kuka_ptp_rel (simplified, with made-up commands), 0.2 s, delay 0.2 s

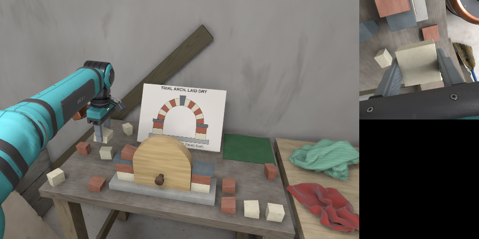R joints 8 -15 107 3 88 -84, 497 -51 232, 2 6 -100, -97 26 0, 50. Base. Camera -253 -265 696, 88 -7 -48, -7 -100 2

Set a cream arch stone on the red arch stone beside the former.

PTP_REL {A1 4.29, A2 1.13, A3 1.73, A4 3.40, A5 -1.33, A6 -5.01}
GRIP(40.6)
